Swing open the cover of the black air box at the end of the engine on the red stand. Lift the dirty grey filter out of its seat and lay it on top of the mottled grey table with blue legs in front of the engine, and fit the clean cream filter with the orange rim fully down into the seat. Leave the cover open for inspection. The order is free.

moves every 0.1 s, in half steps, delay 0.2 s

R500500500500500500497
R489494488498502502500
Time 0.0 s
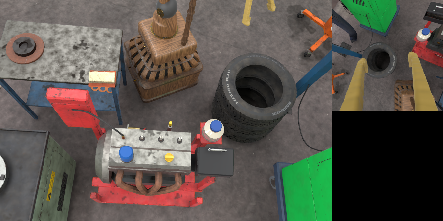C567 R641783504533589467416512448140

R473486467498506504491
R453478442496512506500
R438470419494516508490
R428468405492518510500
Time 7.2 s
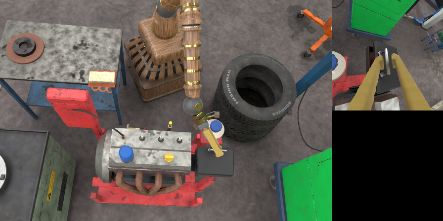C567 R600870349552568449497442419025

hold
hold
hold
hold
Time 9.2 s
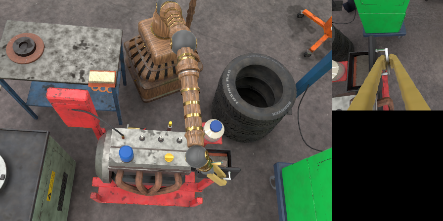C567 R598859309553583486498485401010

R498510466506502498500
R499504478
hold
hold
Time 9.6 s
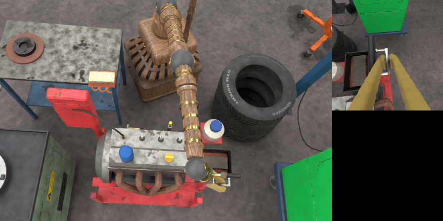C567 R598862303553584492497492400009

R500500500500500500500
hold
hold
hold
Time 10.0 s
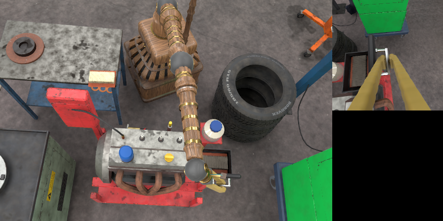C567 R598862303554584492497492400009

hold
hold
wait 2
R500498500500500500510
R500498500500500500507
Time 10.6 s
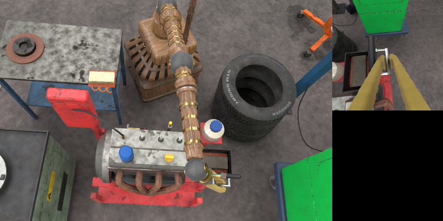C567 R598862303554584492497492400009

hold
hold
hold
hold
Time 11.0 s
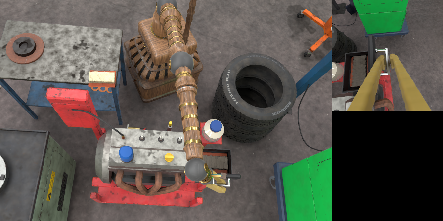C567 R598862303554584492497492400016

R498498500
R490484498498502498500
R480466497
R470450501
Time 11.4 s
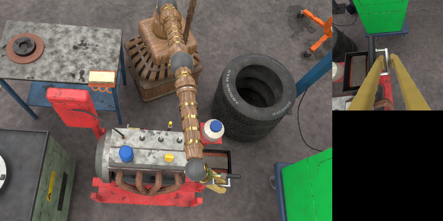C567 R598862303554584492497492400016

R464444506500500500503
R457428518500500498500
R463434534502500496516
R478452547502500494500
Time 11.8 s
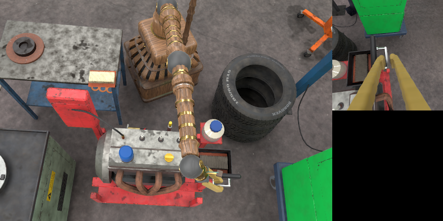C567 R591851303554583490496491400016

R498480554502498494500
R511496558502498494500
R513498565502500492513
R516496581504500490500
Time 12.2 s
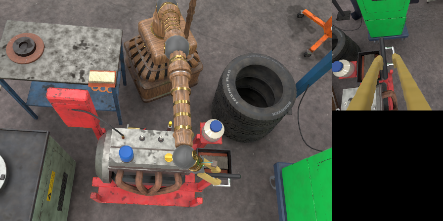C567 R588843313559581492497493400032

R518500593503500488522
R520514595503498486500
R520534581505498486515
R516566553505498486500
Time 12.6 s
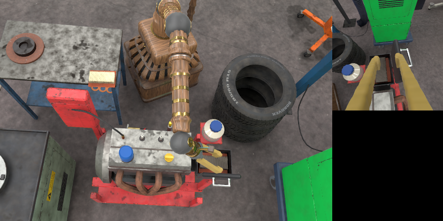C567 R591843331566575493496494400057

R513588527505498488511
R510596510504498490500
R510596500504500490507
R508592496504500490500
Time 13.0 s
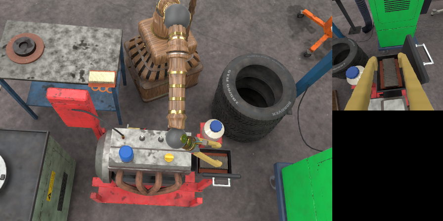C567 R595859341574568495496498400074

R508580498502498492504
R506560498500500494500
R504538500
R502516500502500500500
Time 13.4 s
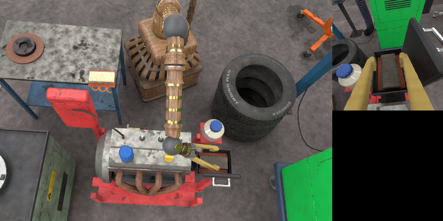C567 R597877341578562497496499400082

hold
R500498500
hold
R504506500
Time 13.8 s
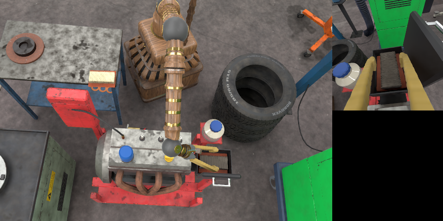C567 R597881341579562497496500400082

R514524499
R522540499
R524546499
R522542499
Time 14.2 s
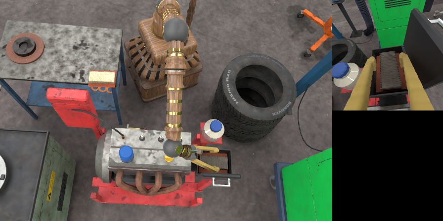C567 R599884341579562497496500400082

R520536499
R518530499
R516528501
R512522501
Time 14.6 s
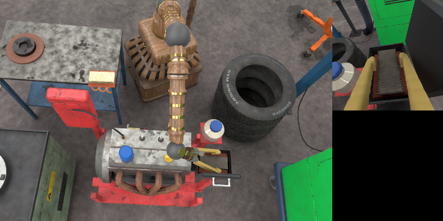C567 R604893340579562497496500400082

R506512500
hold
R500500500500500500476
hold
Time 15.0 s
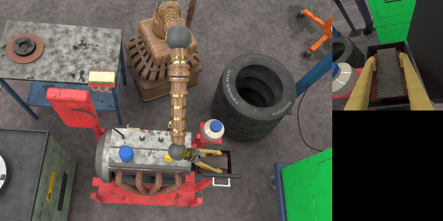C567 R606897340579562497496500400082

hold
hold
hold
hold
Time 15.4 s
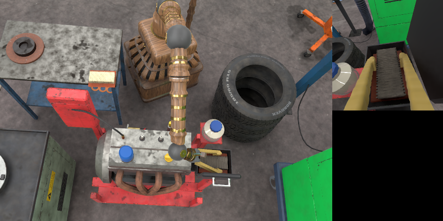C567 R606897340579562497496500400079

hold
hold
R500498500
R500480500
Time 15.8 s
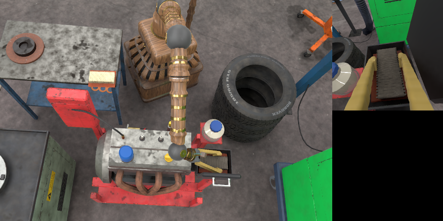C567 R606897340579562497496500400073

R500458500
R498436500
R498424502
R493416514
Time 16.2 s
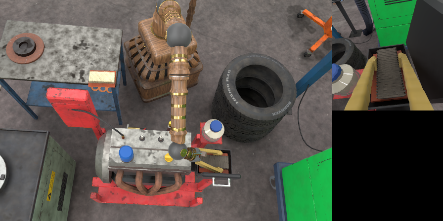C567 R606892340579562497496500400073

R483416529
R478432535
R480458535
R489480523500498500500
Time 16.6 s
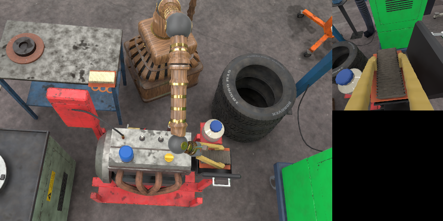C567 R603874344579562497496500400073

hold
R498498502
hold
hold
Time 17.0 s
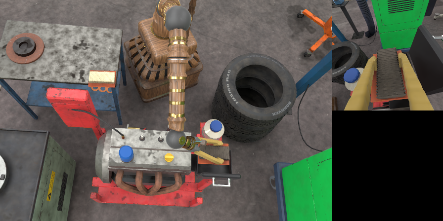C567 R601871348579562497496500400073

R500498500
R492498506500504500500
R473496519502512502500
R448494536502522504500
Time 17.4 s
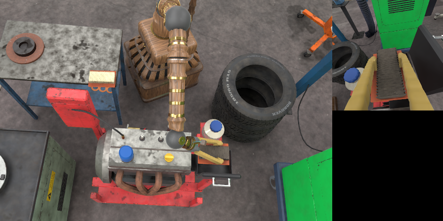C567 R601871348579562497496500400073

R420492556504532504500
R403492572506538506500
R395492579506540508500
R394492581506542508500
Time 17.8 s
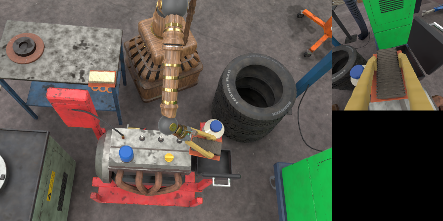C567 R588870357577562483477502403073

R392492581508542508500
R392492581508542510500
R392492581508542510500
R392492581508544508500
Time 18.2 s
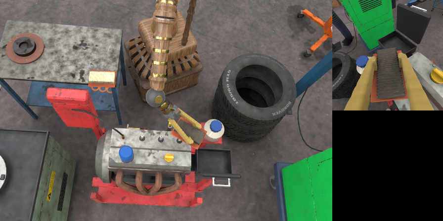C567 R564869374566565462447504415073

R394494581510544508500
R392496581510544510500
R394496581508542510500
R392496581508544508500
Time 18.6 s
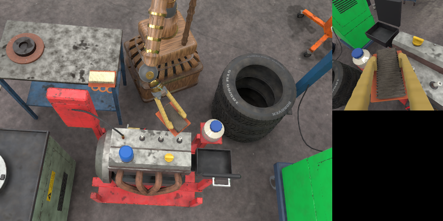C567 R541868392548569447423506437073

R392498581508544508500
R392500581508544508500
R390500581508546508500
R389502579506546508500
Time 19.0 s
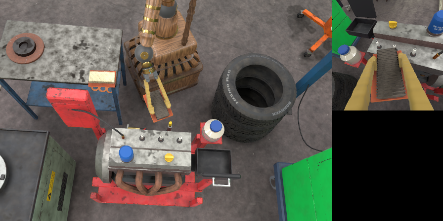C567 R517868410527573438407505465073

R389504579506546508500
R389508577506546506500
R385510575504548506500
R383512573502548508500
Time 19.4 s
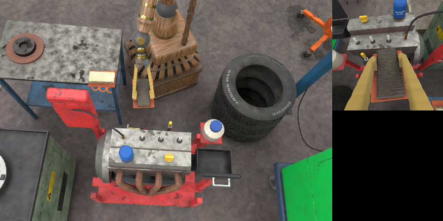C567 R493868427503576435400502498073

R383516573502546508500
R383518571502546508500
R381520567500546508500
R381524567498546508500
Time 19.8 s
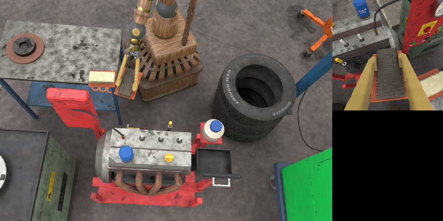C567 R468870443480577439405499531073

R381524565498546508500
R379522561496546508500
R377526564498546508500
R379526561498544510500
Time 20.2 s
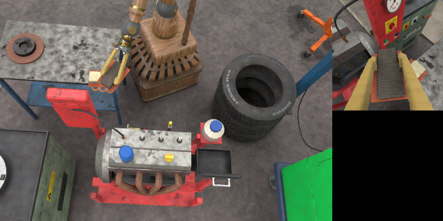C567 R442874458458575449420496560073

R379528559496542510500
R381528559496542508500
R381530559496542508500
R381536559496542508500
